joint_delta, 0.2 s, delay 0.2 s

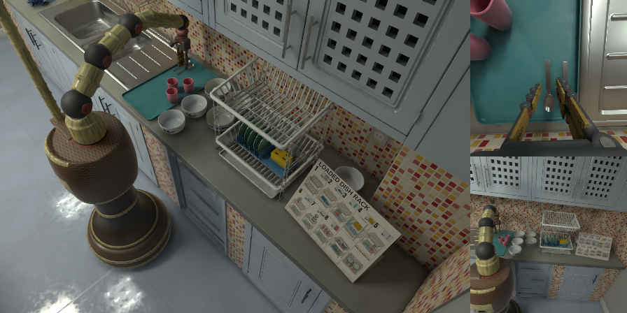R joints -15 56 15 50 1 64 15, 769 212 53, -9 0 -100, 1 100 0, 35. Torso joints 267. Base. Camera -260 -1282 1424, 43 44 -79, 71 -70 0

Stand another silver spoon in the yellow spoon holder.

R502514495487500504499486 B500500500
